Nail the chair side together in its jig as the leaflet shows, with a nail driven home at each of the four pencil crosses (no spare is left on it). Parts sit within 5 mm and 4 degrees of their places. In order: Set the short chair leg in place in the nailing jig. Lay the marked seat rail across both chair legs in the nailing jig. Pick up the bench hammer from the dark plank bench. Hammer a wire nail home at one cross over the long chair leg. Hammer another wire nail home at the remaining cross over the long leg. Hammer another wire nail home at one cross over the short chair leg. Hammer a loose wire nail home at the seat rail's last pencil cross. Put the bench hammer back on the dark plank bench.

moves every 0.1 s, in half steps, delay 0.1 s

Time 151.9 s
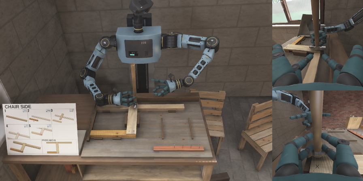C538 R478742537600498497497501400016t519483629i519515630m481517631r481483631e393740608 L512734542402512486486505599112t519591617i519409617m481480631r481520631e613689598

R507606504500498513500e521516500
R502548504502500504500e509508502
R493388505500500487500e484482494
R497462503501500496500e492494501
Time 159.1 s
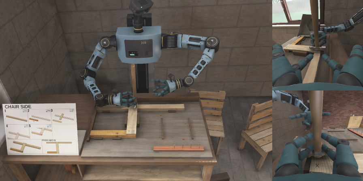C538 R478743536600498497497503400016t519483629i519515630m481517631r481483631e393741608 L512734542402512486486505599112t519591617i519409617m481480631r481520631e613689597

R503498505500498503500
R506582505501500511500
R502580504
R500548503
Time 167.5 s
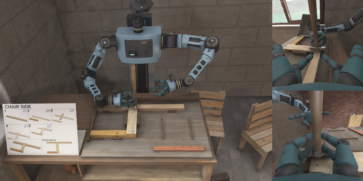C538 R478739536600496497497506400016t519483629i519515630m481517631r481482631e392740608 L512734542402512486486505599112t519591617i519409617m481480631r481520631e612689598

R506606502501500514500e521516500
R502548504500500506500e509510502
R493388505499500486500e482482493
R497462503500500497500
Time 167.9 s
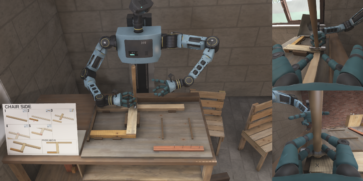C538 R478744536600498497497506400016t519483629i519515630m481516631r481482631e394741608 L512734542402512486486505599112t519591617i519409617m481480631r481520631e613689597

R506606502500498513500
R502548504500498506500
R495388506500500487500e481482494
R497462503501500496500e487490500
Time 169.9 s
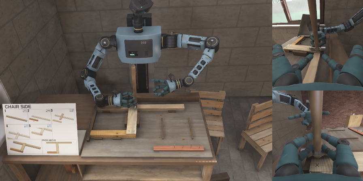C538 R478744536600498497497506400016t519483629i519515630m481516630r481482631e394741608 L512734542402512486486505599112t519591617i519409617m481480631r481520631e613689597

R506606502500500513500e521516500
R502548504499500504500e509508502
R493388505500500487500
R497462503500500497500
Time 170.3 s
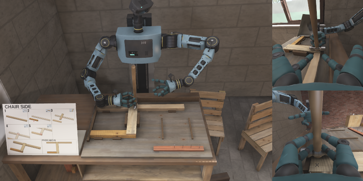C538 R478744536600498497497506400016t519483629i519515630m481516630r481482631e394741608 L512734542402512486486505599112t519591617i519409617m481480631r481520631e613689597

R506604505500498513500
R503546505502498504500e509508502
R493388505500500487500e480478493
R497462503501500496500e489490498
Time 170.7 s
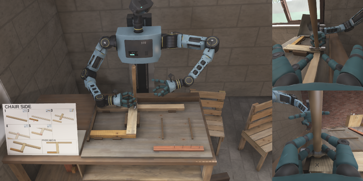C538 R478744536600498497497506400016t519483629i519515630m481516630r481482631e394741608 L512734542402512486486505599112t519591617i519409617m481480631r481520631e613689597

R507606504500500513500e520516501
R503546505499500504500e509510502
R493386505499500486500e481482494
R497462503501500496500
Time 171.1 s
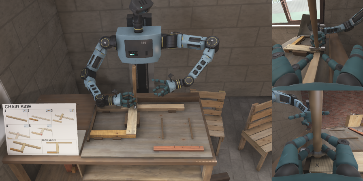C538 R478744536600498497497506400016t519483629i519515630m481516630r481482631e394741608 L512734542402512486486505599112t519591617i519409617m481480631r481520631e613689598

R505606504501498514500
R502548504500498506500
R493388505499500486500e482480493
R497462503501500496500
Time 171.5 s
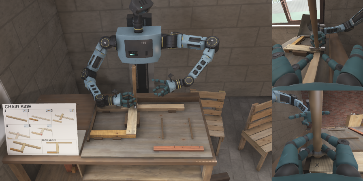C538 R478739536600496497497506400016t519483629i519515630m481517631r481482631e393740608 L512734542402512486486505599112t519591617i519409617m481480631r481520631e613689598

R506604502500500513500
R502546504500500506500
R493376505499500486500e478478492
R495388506501500490500
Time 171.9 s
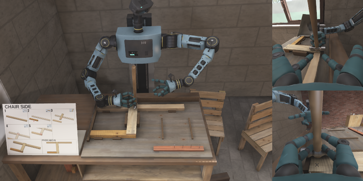C538 R478739535600496497497506400016t519483629i519515630m481517631r481482631e393740608 L512734542402512486486505599112t519591617i519409617m481480631r481520631e612689598

R503498505499498504500
R506582505501498511500
R503580503
R500548503
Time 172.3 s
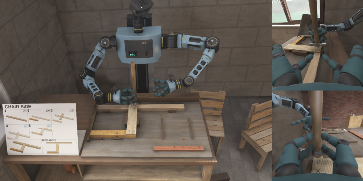C538 R478743536600499498498506400016t519483629i519515630m481516630r481482631e393740607 L512734542402512486486505599112t519591617i519409617m481480631r481520631e613689598

R500526503
hold
hold
hold
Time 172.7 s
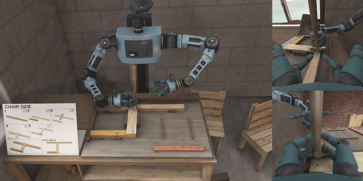C538 R478746536600499498498506400016t519483629i519515630m481517631r481482631e394741608 L512734542402512486486505599112t519591617i519409617m481480631r481520631e613689598

hold
R493414502501502490500
R490362502500502484500e474476494
R499484502498500499500e495494496
R507642504500498516500e527520499
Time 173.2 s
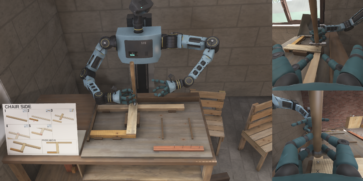C538 R478735535600495497497506400016t519483629i519515630m481516630r481482631e392739608 L512734542402512486486505599112t519591617i519409617m481480631r481520631e613689598

R503562503500500506500e513510503
R495392503500500487500e483482496
R497462503501500496500e492494501
R506606505500500513500e521518500
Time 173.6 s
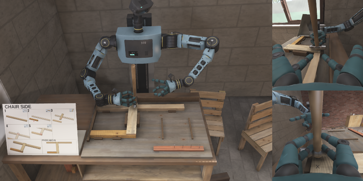C538 R478739535600496497497506400016t519483629i519515630m481516630r481482631e392740608 L512734542402512486486505599112t519591617i519409617m481480631r481520631e612689597

R502548504500500506500e510510503
R493388505500500487500e483482496
R497462503501500496500e493494499
R505606504500498513500e521516500
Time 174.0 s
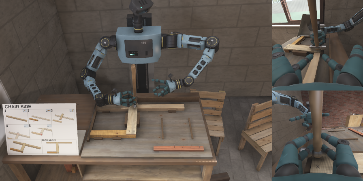C538 R478735535600495497497506400016t519483629i519515630m481516630r481482631e392739607 L512734542402512486486505599112t519591617i519409617m481480631r481520631e612689597

R502546504499500504500e510510501
R493388505499500486500e481482494
R497462503500500497500
R507606504501498514500
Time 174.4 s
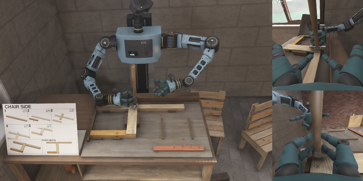C538 R478739536600496497497506400016t519483629i519515630m481516630r481482631e393740608 L512734542402512486486505599112t519591617i519409617m481480631r481520631e612689598

R502548504500500506500
R493388505499500486500e483482496
R497462503501500496500e489490498
R507606504500500513500e520514498
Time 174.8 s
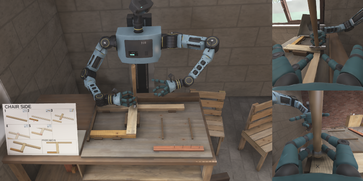C538 R478739536600497497497506400016t519483629i519515630m481516630r481482631e393740608 L512734542402512486486505599112t519591617i519409617m481480631r481520631e612689598

R502548504500500506500e509508502
R493388505500500487500e483482496
R497462503501500496500e491494498
R506606505500498513500e521516500
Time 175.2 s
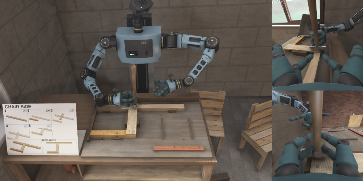C538 R478735535600495497497506400016t519483629i519515630m481516630r481482631e392739607 L512734542402512486486505599112t519591617i519409617m481480631r481520631e612689597

R502546504499498504500e509510502
R493386505499500486500e483482496
R497462503501500496500e492494501
R506606502501500514500e520516501
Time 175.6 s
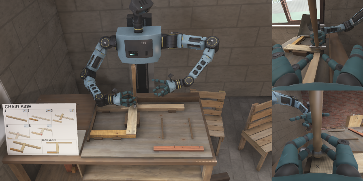C538 R478735535600495497497506400016t519483629i519515630m481516630r481482631e392739607 L512734542402512486486505599112t519591617i519409617m481480631r481520631e612689597

R502548504500500506500e509508502
R493388505499500486500e483482496
R497462503500500497500
R506606502500498513500
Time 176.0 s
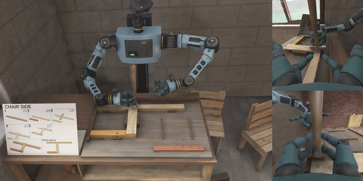C538 R478740536600496497497506400016t519483629i519515630m481516630r481482631e393740608 L512734542402512486486505599112t519591617i519409617m481480631r481520631e612689597

R502546504500500506500e509510502
R495388506500500487500e481482494
R499462504501500496500e489492501
R506604505500498513500e521516500
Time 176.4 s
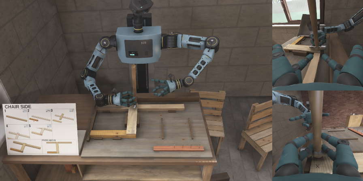C538 R478740535600497497497506400016t519483629i519515630m481516630r481482631e393740608 L512734542402512486486505599112t519591617i519409617m481480631r481520631e612689598

R502546504499500504500e509508502
R493388505499500486500e483482496
R497462503501500496500e492494501
R506606502501500514500e521516500
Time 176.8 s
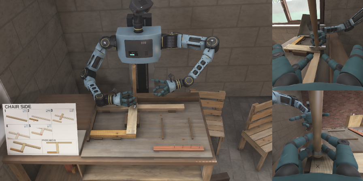C538 R478740536600496497497506400016t519483629i519515630m481516630r481482631e393740608 L512734542402512486486505599112t519591617i519409617m481480631r481520631e612689597

R502546504500500506500e509508502
R493388505499500486500e481482494
R497462503501500496500
R507606504500498513500
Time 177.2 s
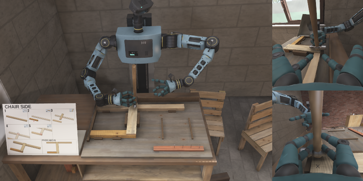C538 R478736535600495497497506400016t519483629i519515630m481516630r481482631e392739607 L512734542402512486486505599112t519591617i519409617m481480631r481520631e612689597

R502546504500498506500
R493388505500500487500e481480494
R497462503501500496500e487490500
R506604505500500513500e518514500
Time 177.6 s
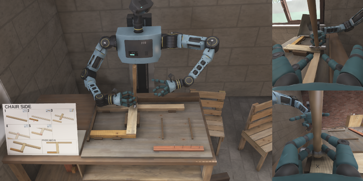C538 R478736535600495497497506400016t519483629i519515630m481516630r481482631e392739607 L512734542402512486486505599112t519591617i519409617m481480631r481520631e612689597

R502546504499500504500e509508502
R493386505499500486500e483482496
R496462502500500497500t500519491i500472481m500462475e490492499
R505606504501498514500t500512494i500479485m500463477e521516500
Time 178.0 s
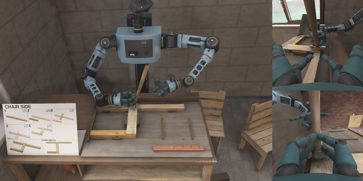C538 R478735535600495497497506400000t519493625i519503625m481516630r481483631e392739607 L512734542402512486486505599112t519591617i519409617m481480631r481520631e612689597

R503550505500498506500t500515494i500477485m500474483r500526483e509510502
R499492502500500500500t500515493i500476484r500526483
R496460502 Lm500499501
Rt500516492i500475482m500473482r500527482
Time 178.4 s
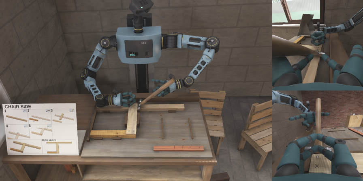C538 R478743535600499497497506400000t519493626i519503626m481505626r481495627e393741608 L513734542402512486486505599112t519591617i519409617m481481631r481520631e613689598

Lm500498502
hold
Rt500514492i500477483m500475482r500525482 Lm500498501
Rt500494504i500506505m500505504r500495504 Li500500499m500498500
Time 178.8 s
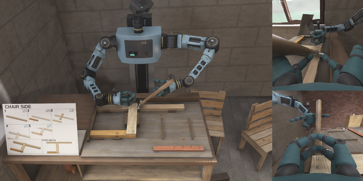C538 R478743535600499497497506400000t519493627i519503626m481504627r481495627e393741608 L513734542402512486486505599112t519591617i519409617m481480632r481520631e613689598

Rt500493504i500507505m500506504r500494504 Li500499498m500498499
R499496502 Li500500499m500498498
R499492502t500499502i500501502m500501502r500499502 Li500499499m500499498
R499486502i500498501m500499501r500502501 Li500500501
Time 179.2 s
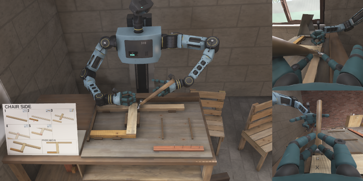C538 R478743535600499497497506400005t519488630i519508631m481509630r481490630e393741607 L512734542402512486486505599112t519591617i519410616m481480631r481520631e613689598

R499482502t500503500i500497500m500497500r500503500 Li500503503m500501500
R499484502t499504500i500497500m500496500r500504500 Li500505505m500501501
R499486502t499504500r500504500 Lm500501502
Rt500504500 Li500502502
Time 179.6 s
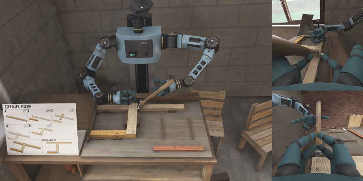C538 R478740535600499497497506400000t519490631i519506631m481507631r481492631e392740607 L512734542402512486486505599112t519591617i519412619m481480630r481520631e613689598

Rt500501499i500498499m500498499r500502499 Li500498498m500500502
Rt500511495i500482491m500482491r500518491 Li500495496
Rt500520489i500469480m500469480r500531480 Li500495495m500499501
Rt500522487i500468476m500467476r500533476 Li500495495m500498500
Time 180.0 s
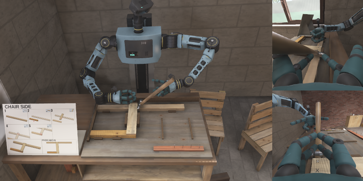C538 R478740535600499497497506400000t519493631i519505631m481506631r481494631e392740607 L513734542402512486486505599112t519591617i519411618m481481632r481520631e613689598

Rt500515492i500477485m500476485r500524485 Li500495495m500497499
Rt500508496i500486492m500486492r500515492 Li500497497m500496498
R499502504t500501499i500496497m500496497r500504497 Li500498497
R499506504t500499499i500498498m500498498r500502498 Li500499499
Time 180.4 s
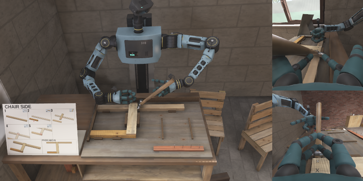C538 R478740535600499497497506400000t519493630i519504631m481505631r481495631e392740607 L512734542402512486486505599112t519591617i519405613m481480631r481520631e613689598

R499512504t500500499 Li500501501m500499500
R499518504 Li500504503m500501501
R499522504 Li500503503m500502502
R499524504500500503500 Li500504504m500505502
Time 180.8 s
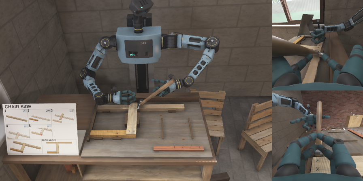C538 R478742536600499497497506400000t519491630i519505630m481506630r481493631e393741608 L512734542402512486486505599112t519591617i519407614m481479630r481520631e613689598

R499520504t500499501i500503501m500501500r500499500 Li500507506m500506502
R499516504
R500510503t500500501i500502501m500501501 Li500502502m500499500
R500506503t500502500i500500501 Li500499499m500497499
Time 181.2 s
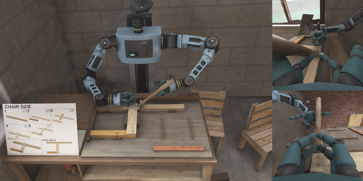C538 R478745536600500497497506400000t519491631i519506631m481507631r481492631e393741608 L512734542402512486486505599112t519591617i519412618m481484632r481520631e613689598

Rt500503500i500499500m500499500r500501500 Li500497497m500496499
Rt500502500i500501500m500500499r500500501 Li500496496m500495498
Rt500508495i500486492m500486492r500513493 Li500498498m500494498
Rt500517489i500472481m500472482r500527482 Li500500499m500493498
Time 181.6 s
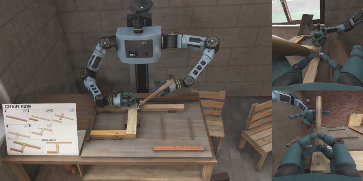C538 R478746536600500497497506400000t519493631i519507631m481507631r481492631e394741608 L512734542402512486486505599112t519591617i519409616m481481631r481520631e613689598

Rt500523484i500464472m500465473r500535472
Rt500517490i500473481m500473481r500527481 Li500500499m500496501
R499500502t500510495i500481489m500482489r500518489 Li500497497m500502502
Rt500503498i500491495m500491495r500509495 Li500499500m500506502
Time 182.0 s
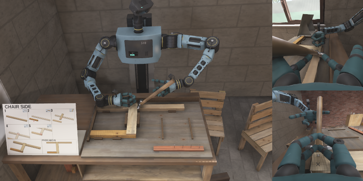C538 R478746536600500497497506400000t519495629i519505629m481505629r481495630e394741608 L512734542402512486486505599112t519591617i519411617m481477629r481520631e613689598

R499502502t500497501i500500499m500501500r500499500 Li500502503m500506502
R499504502t500497501i500501500 Li500505505m500506502
Rr500500499 Lm500501501
Li500501501m500498500
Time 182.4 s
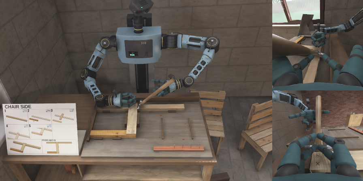C538 R478747536600500497497506400000t519491630i519506630m481507630r481492630e394742608 L512734542402512486486505599112t519591617i519413620m481484632r481520631e613689598

Rt500509495i500486492m500486492r500514492 Li500496497m500497499
R497500503t500519489i500473481m500473481r500527481 Li500492493m500495499
Rt500522485i500468474m500469474r500532474 Li500495495m500494498
Rt500516491i500476483m500477483r500524483 Li500495495m500493499
Rt500509495i500485490m500485490r500515490 Lm500494500
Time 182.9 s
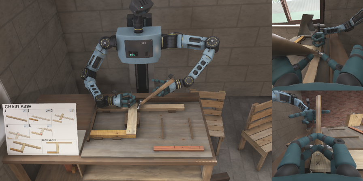C538 R478747536600500497497506400000t519494628i519503628m481504628r481495628e394742608 L512734542402512486486505599112t519591617i519408615m481480630r481520631e613689598

Rt500502499i500494497m500495497r500506497 Li500501501
Rt500496502i500503501m500504501r500496501 Lm500499502
Ri500503501 Lm500505502
R500500503t500497501i500503501 Lm500506502
